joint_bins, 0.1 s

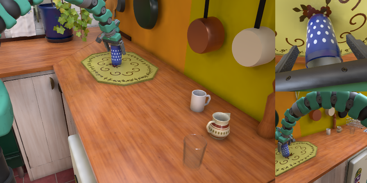R joints -8 20 -6 14 10 14 -8, 766 230 89, 35 15 -93, -39 92 0, 107. Torso joints 419. Camera 126 -937 528, 50 73 -48, 83 -56 0

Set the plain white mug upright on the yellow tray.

127 124 129 130 130 129 126 249 128
